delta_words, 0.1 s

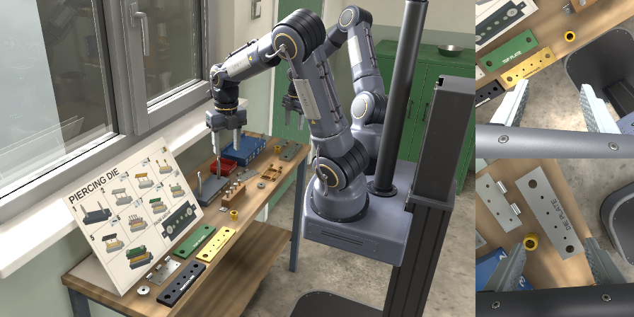R 245 726 1697, 0 100 0, 64 -1 -77, 64. L -27 576 1166, 1 100 1, 90 -1 44, 55. Base. Camera 862, 0 46 89, 100 -1 0

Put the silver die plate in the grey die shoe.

R left 2 down 42 ccw 14 L left 9 down 24 near 32 cw 9 B500500500
